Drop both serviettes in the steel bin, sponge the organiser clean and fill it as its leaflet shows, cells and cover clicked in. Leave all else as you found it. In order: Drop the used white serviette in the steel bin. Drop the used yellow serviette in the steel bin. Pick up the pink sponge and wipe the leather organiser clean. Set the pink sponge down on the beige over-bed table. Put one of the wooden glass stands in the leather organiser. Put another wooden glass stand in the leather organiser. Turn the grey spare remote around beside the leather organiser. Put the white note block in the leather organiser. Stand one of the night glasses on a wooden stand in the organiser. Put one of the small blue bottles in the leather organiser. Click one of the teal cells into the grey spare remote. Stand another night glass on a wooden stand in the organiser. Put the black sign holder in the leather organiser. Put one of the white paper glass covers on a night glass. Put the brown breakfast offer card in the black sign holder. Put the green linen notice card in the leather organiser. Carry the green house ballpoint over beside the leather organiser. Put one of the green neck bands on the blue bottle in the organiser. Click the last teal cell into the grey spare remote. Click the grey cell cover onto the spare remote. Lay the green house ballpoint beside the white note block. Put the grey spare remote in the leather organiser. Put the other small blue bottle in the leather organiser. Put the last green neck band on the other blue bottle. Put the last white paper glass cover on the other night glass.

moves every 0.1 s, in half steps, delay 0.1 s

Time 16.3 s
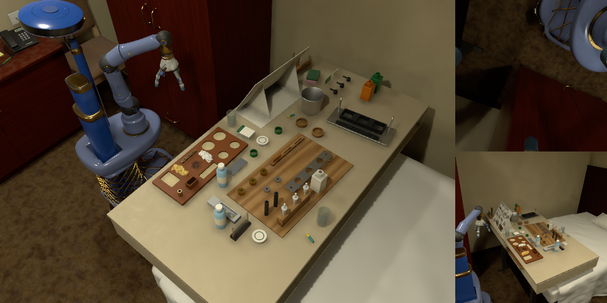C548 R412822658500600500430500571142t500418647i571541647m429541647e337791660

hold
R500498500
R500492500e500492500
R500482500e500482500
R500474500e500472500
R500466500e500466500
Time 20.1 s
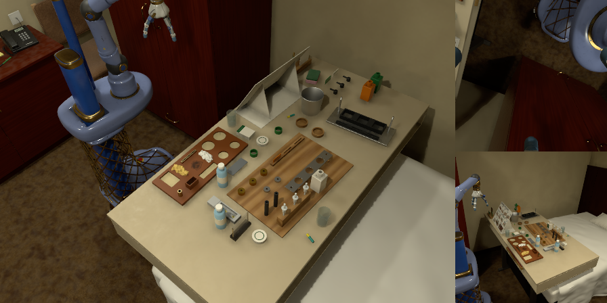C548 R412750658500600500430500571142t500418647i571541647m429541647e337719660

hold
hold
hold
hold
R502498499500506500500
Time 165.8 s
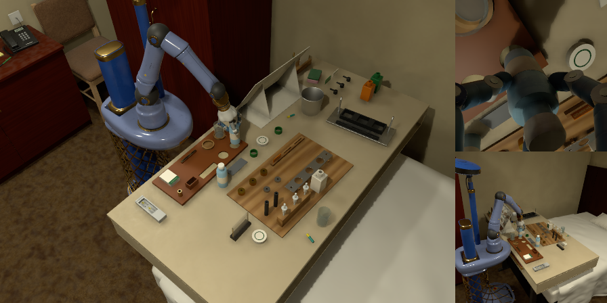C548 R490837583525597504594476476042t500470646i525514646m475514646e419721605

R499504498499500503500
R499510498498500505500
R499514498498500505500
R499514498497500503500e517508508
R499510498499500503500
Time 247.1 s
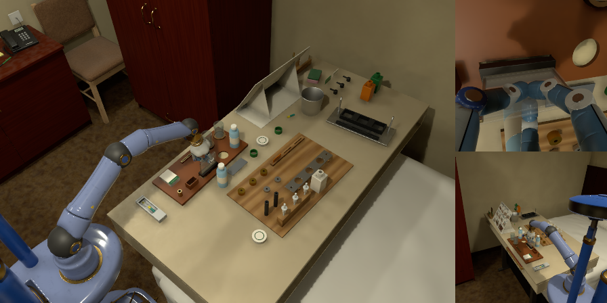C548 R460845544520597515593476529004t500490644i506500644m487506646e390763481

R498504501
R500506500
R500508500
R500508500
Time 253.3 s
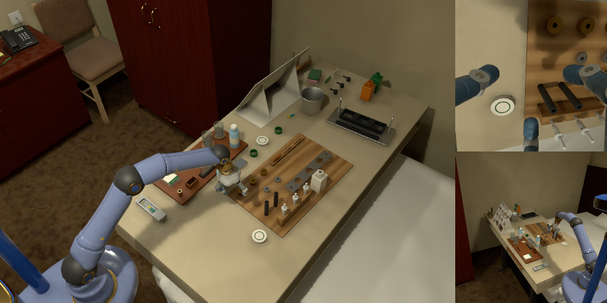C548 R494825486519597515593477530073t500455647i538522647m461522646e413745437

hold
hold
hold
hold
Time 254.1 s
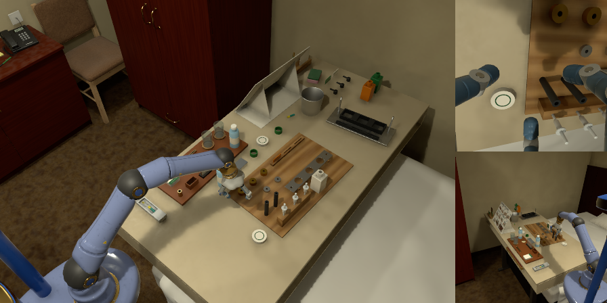C548 R496825482518597514592478533073t500455647i538522647m461522646e416746434

R546536441489472509500
R551546432487468510500
R552554429487468510500
R549556433487470510500
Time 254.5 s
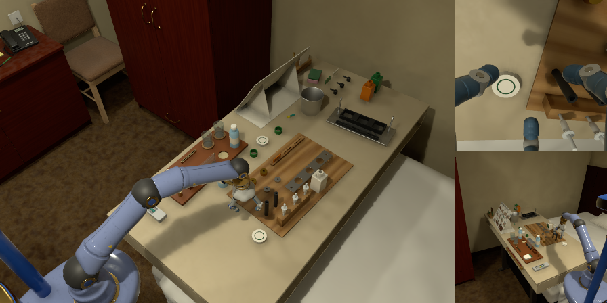C548 R505833470510599508585488552073t500455647i538522647m461522646e427755431

R542554442491474508500
R535546454492478508500
R525532467495484504500
R514520481497492503500
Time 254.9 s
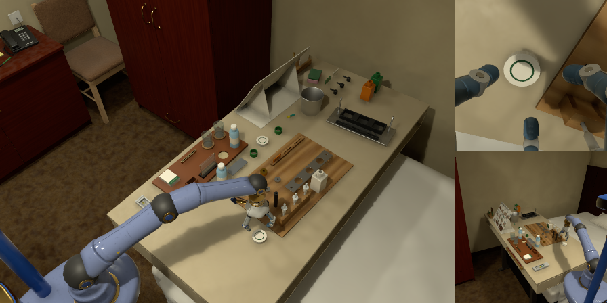C548 R514844458501600501573498568073t500455647i538522647m461522646e438770427

R507510491498496501500
hold
R500500500
hold
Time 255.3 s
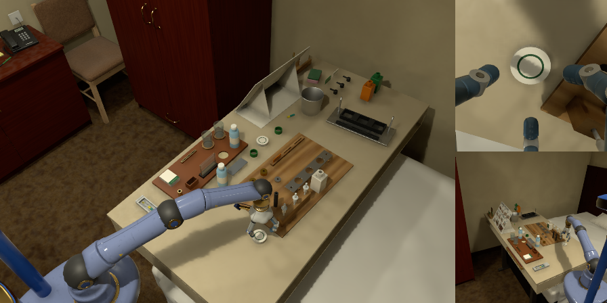C548 R516847455500600500570500572073t500455647i538522647m461522646e441775426

R498500501
R498510501
R498524501
R497544499
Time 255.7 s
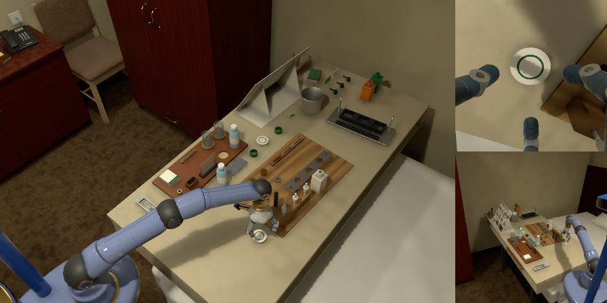C548 R516848455500600500570500572073t500455647i538522647m461522646e441774426

R496558500
R496562502
R498554501
R500538500
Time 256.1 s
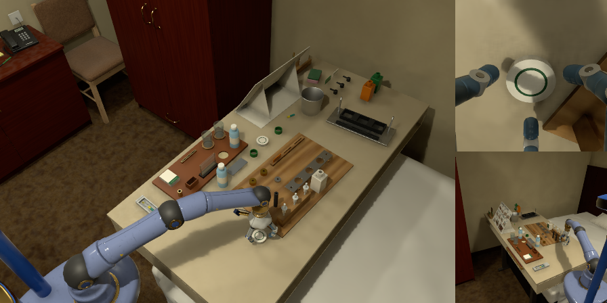C548 R515859455500600500570500572073t500455647i538522647m461522646e441778427

R501520497
hold
R500500500
hold
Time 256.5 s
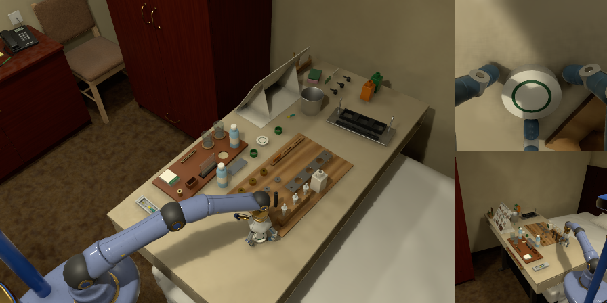C548 R515865455500600500570500572073t500455647i538522647m462522646e442780427

hold
R500500500t500503500i498499500m502499500
Rt500505500i496498500m504498500
Rt500505500
Rt500506500i496497500m504498500
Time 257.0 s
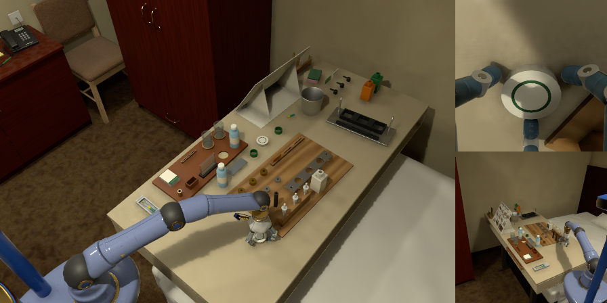C548 R515865455500600500570500572068t500459647i536521647m463521646e442780427

Rt500506500i496497500m504498500
Rt500506500i496497500m504498500
Rt500506500i495498500m504498500
Rt500506500i495498500m504498500
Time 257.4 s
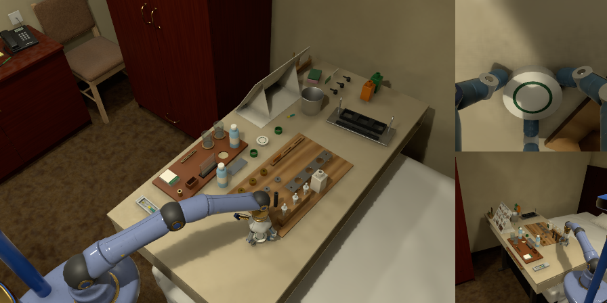C548 R515865455500600500570500572058t500465647i532518647m466519646e442780427

Rt500503499i497498499
Rt500505498i493495498m508495498
Rt500505498
hold
Ri493496498
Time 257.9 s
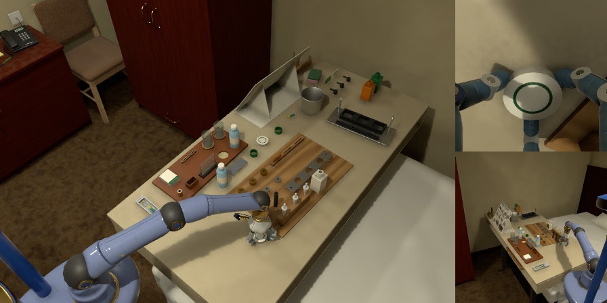C548 R515865455500600500570500572055t500467647i531518647m468519646e442780427

Rm506497499
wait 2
R500494500
R499488498
R494476492500498500500
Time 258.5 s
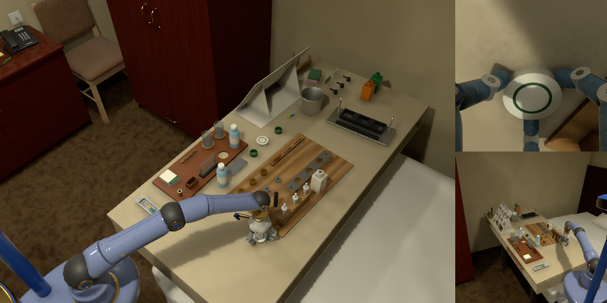C548 R515864455500600500570500572054t500467647i531518647m468518646e442780427

R487466484500494500500
R474452470500488500500
R462444453500482500500
R449438437500476500500
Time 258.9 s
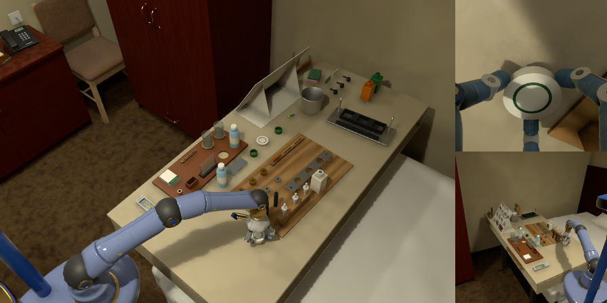C548 R512857451501600500566500575054t500467647i531518647m468518646e439770425

R441438430499472503500
R436438423499470503500
R434440420499470503500
R432442418498470501500
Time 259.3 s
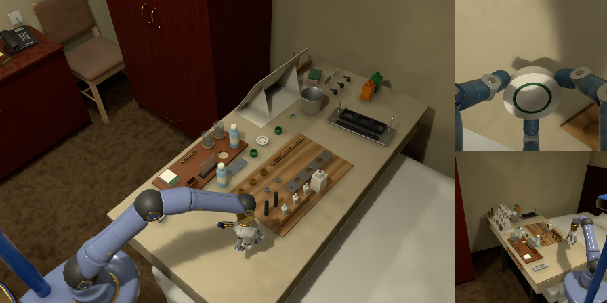C548 R500844437501600501550499586054t500468647i531518647m468518646e429747416

R432446418498468501500
R432450418499468503500
R432452414499468503500
R431454412499466503500
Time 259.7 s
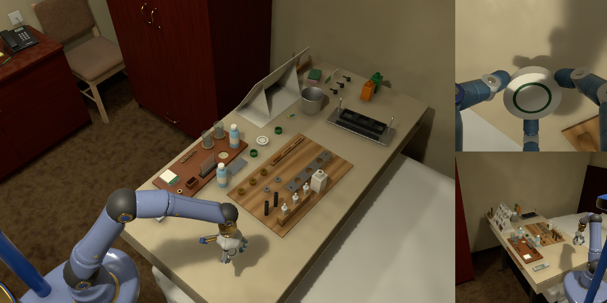C548 R485833419501600501529499596054t500468647i531518647m468518646e415731405

R429456413499466503500
R427460412499466503500
R429464411499466503500
R429468411499466503500
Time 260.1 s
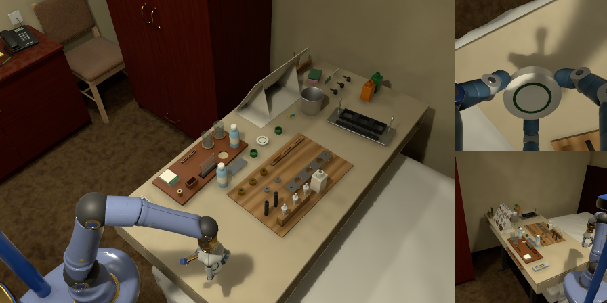C548 R470824401501600501505499600054t500468647i531518647m468518646e399722395

R429472411498466501500
R435478421498470501500
R446484432499474503500
R463490451499482503500
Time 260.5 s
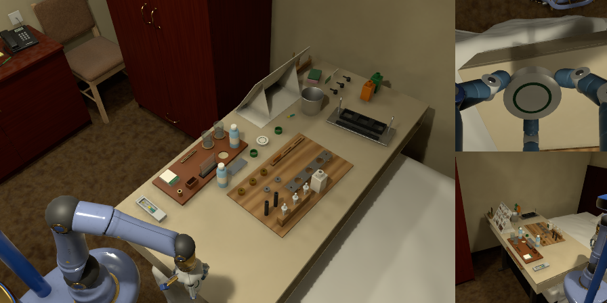C548 R455818383501600501481499598054t500468647i531518647m468518646e383717390

R477494468499488503500
R489496485
R496498495
hold
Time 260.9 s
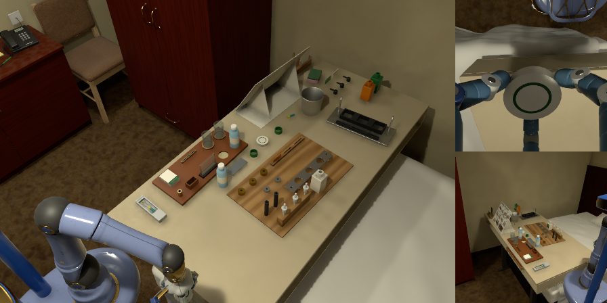C548 R449817376500600501471499596054t500468647i531518647m468518646e378716389

hold
Ri493496498m507498499 B500501500
B500505500
B501510500
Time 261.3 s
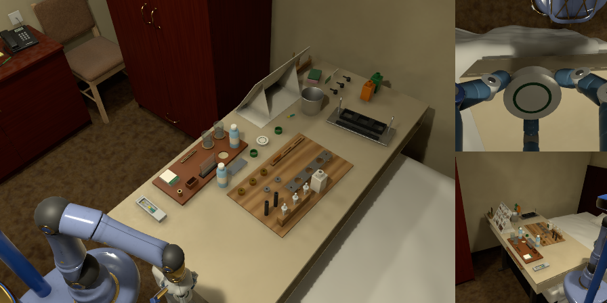C548 R449817376499600501471499596054t500468647i531517647m468518646e378716389

B501516501
B501521501
B501526501
B502530501
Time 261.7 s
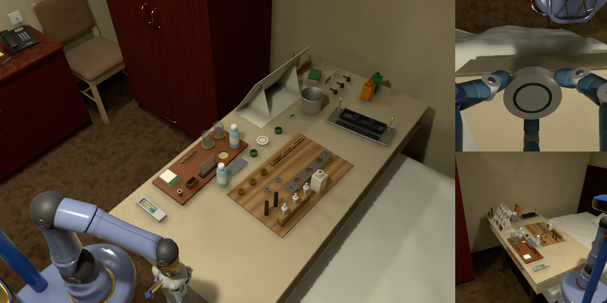C548 R443816381499600501471499596054t500468647i531517647m469519646e373716393

B502535501
B502540501
B503545501
B503547501
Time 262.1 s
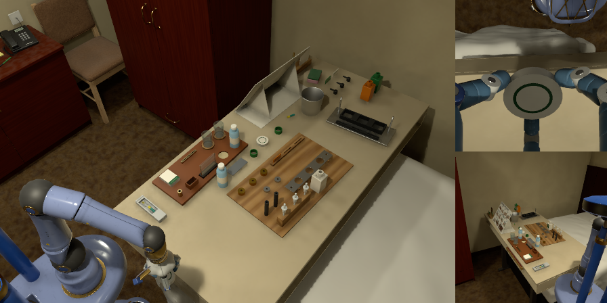C548 R432816393499600501471499596053t500468647i531517646m469519646e363716404

B503550501
B503553501
Rm505496498 B503555502
B503557502
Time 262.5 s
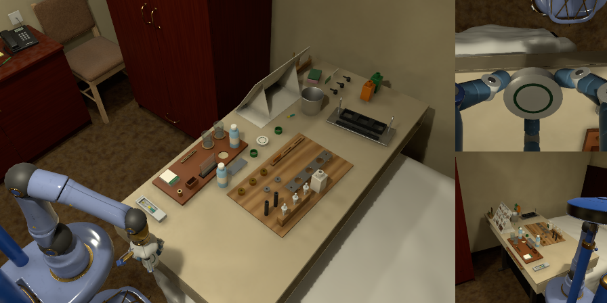C548 R416816408499600501471499596053t500468647i531517646m469519647e348716419

B503557502
B503558502
B503558501
B504558501
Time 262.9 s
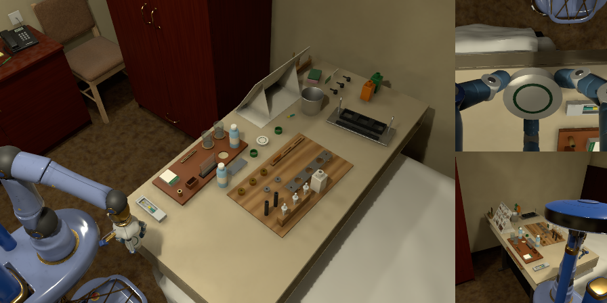C548 R398817426499600501470499595053t500468647i530517646m469518646e330716436

B503556502
B503554502
B503552501
B503550501
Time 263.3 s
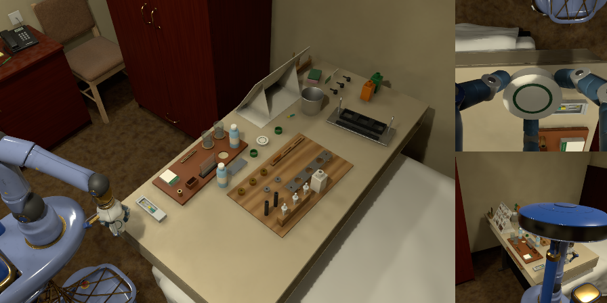C548 R381816443499600501470499595053t500468647i530517646m468518646e312716452

B503547501
B502542502
B502539501
B502535501
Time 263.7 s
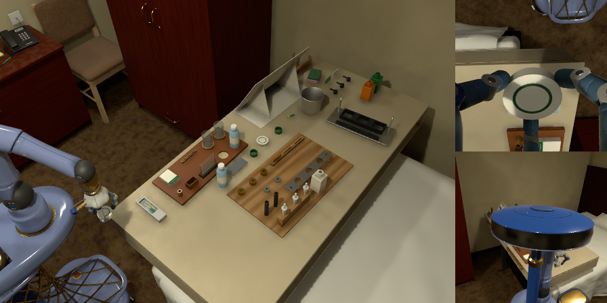C548 R367817456499600500469499595053t500468647i530517646m468518646e297716466

B502530501
B501524501
B501519500
B501514500
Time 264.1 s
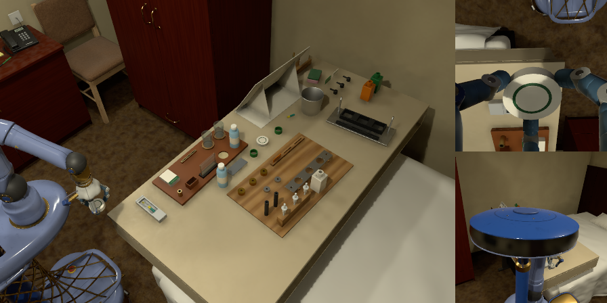C548 R358816465499600500469499595053t500468647i530517646m468518646e288716475

B501509500
Rm506498499
B502502497
B505505492
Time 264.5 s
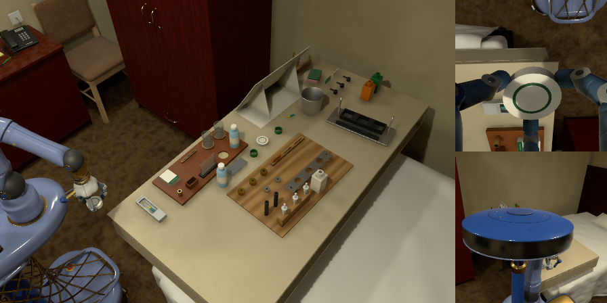C548 R356816467499600500469499595053t500468647i531517646m468518646e285716478

B509510486
B513514481
B517518476
B520521470
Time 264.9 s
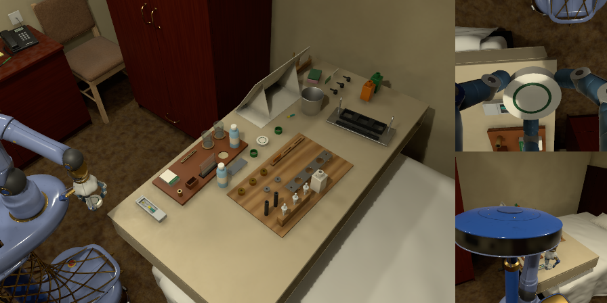C548 R355816469499600501474499596053t500468647i531517646m468518646e284716483

B524525464
B527528460
B531532455
Ri494495499 B534535451
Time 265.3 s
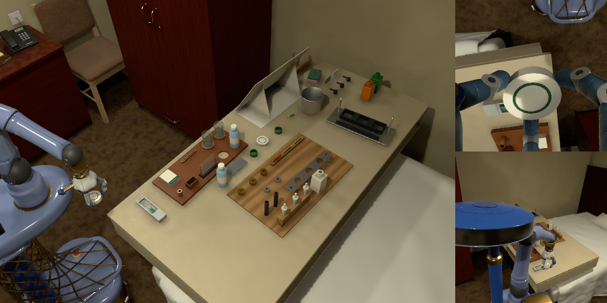C548 R353816475499600501484499599053t500468647i531517646m468518646e284716495

B538538446
B540540443
B543543439
B545544436
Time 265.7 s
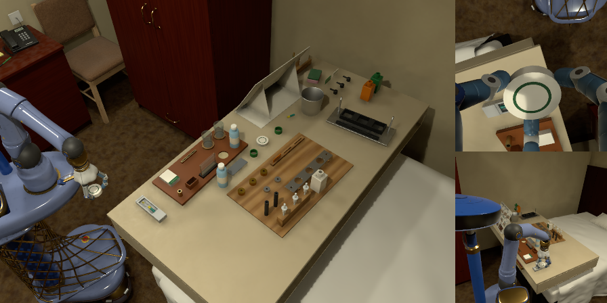C548 R351816484499600501501499600053t500468647i531517647m469519646e287716514

B548547432
B549549429
B551550428
Ri493497498 B553551426
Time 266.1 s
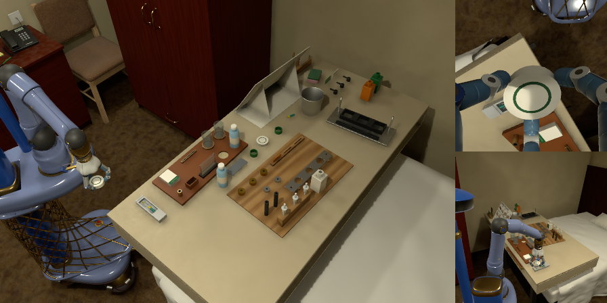C548 R351816495500600501521499598053t500468647i531517647m469519646e294716537

B553551425
B554552423
B554552423
B553552425
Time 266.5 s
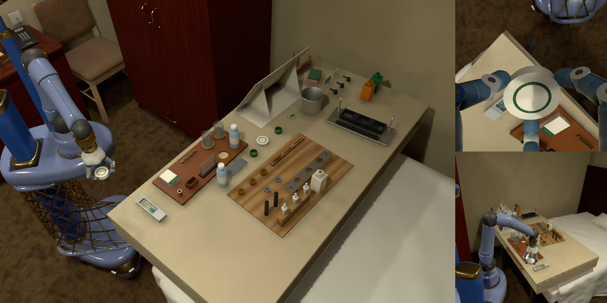C548 R354816507500600501543499590053t500468647i531517647m469518646e308716561

B554553424
B554552424
B553551425
B550549428
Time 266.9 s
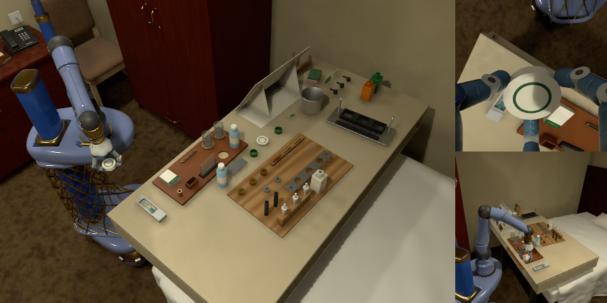C548 R360816518500600501562499578053t500468647i531517647m469518646e327716581

B550549429
B548548432
B546545435
B543543438
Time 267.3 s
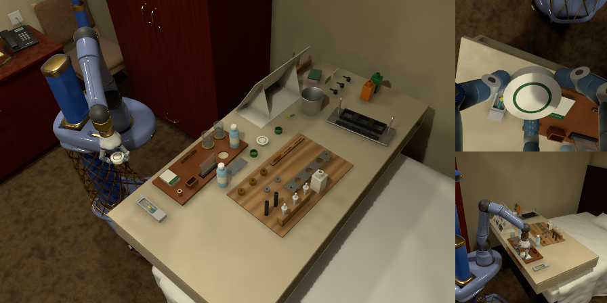C548 R367816527500600501577499564053t500468647i531517647m469518646e348716595

B541541441
B539539444
B536536448
B532533454
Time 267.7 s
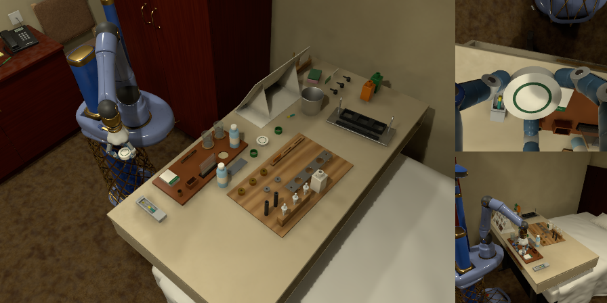C548 R374816533500600501587499550053t500468647i531517647m469518646e368716604

B529530457
B525527462
B522523468
Ri492496498 B519519473
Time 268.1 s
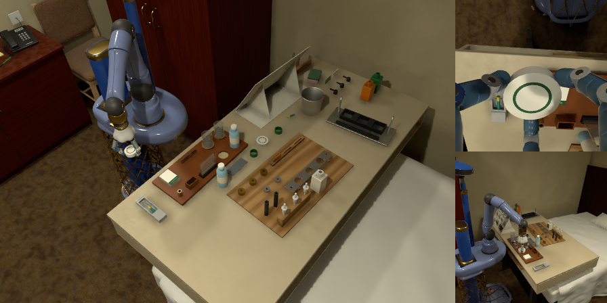C548 R379816536500600501592499539053t500468647i531517647m469518646e383716607

B515515479
B511512484
B507508489
hold
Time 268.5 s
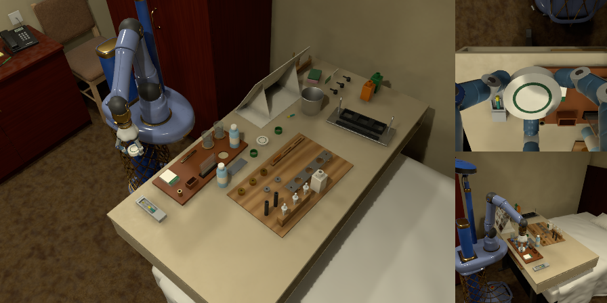C548 R382816537500600501594499533053t500468647i531517647m469518646e391716608

hold
hold
hold
hold
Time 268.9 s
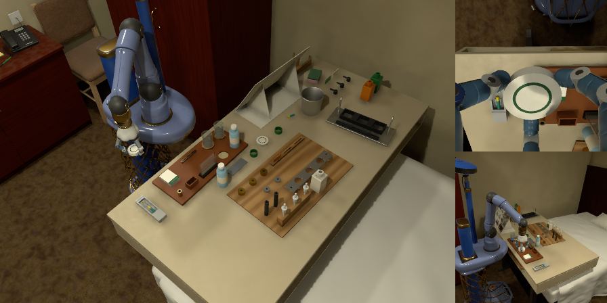C548 R382816538501600501594499533053t500468647i531517647m469518646e392716609

B502503505
B506510517
B510519531
B513528543
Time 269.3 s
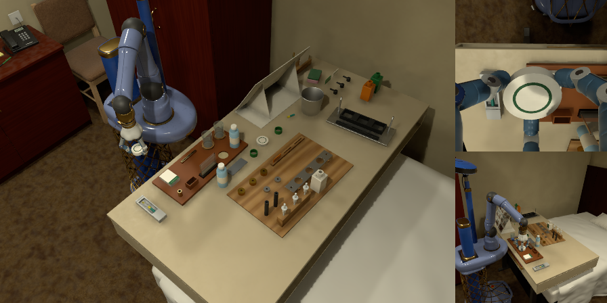C548 R388817539501600501593499536053t500468647i531517647m469518646e394716610

B517535555
B520541565
B522545571
B522547573
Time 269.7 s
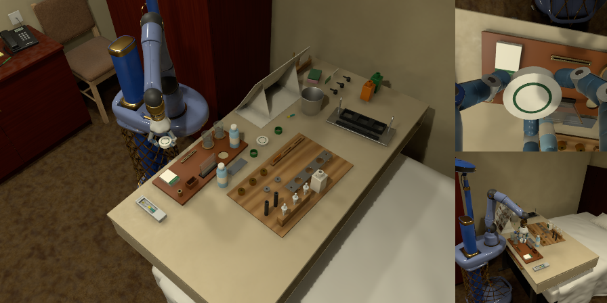C548 R419817549500600501586499551053t500468647i531517647m469518646e411716619

B522548575
B522547573
B520543566
B518538560
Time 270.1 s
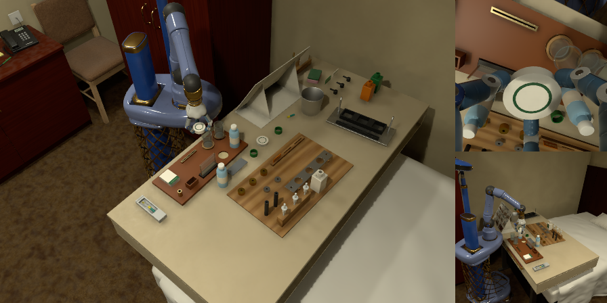C548 R454816570500600501573499569053t500468647i531517647m469518646e432716636

B516531550
B512523537
B508515523
hold
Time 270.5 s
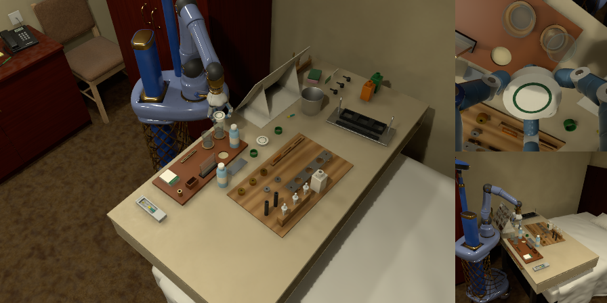C548 R474816586500600501563500578053t500468647i531517647m469518646e444716651

hold
hold
hold
R501500502
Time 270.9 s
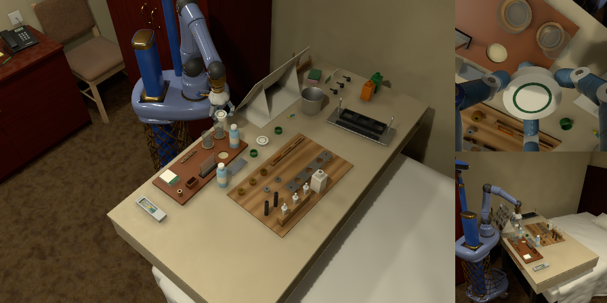C548 R475816587500600501562499578053t500468647i531517647m469518646e445716653

R496510506
R493520514
R490538526
R486554537
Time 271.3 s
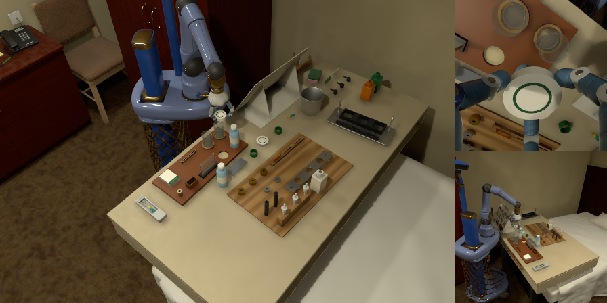C548 R474820589500600501562499578053t500468647i531517647m469518646e445716653

R483560540
R484558538498502501500
R486546528
R493530518
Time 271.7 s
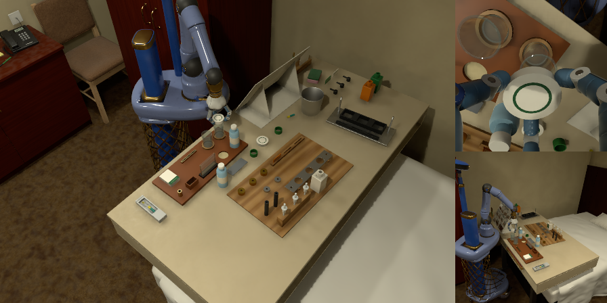C548 R470832598500600500563500578053t500468647i531517647m469518646e444716653

R497514508
R499504503
hold
hold
R499504503492500492500
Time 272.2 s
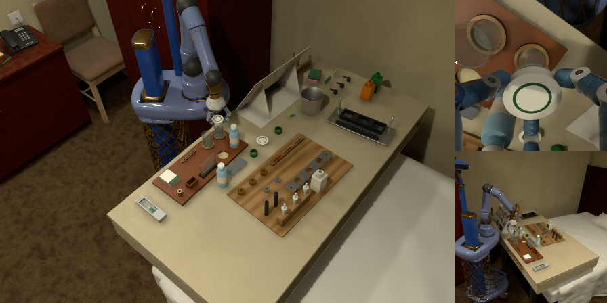C548 R469835599500600500563500578053t500468647i531517647m469518646e445716653

R496510506487500486500
R494514507485500485500
R497512503488500488500
hold
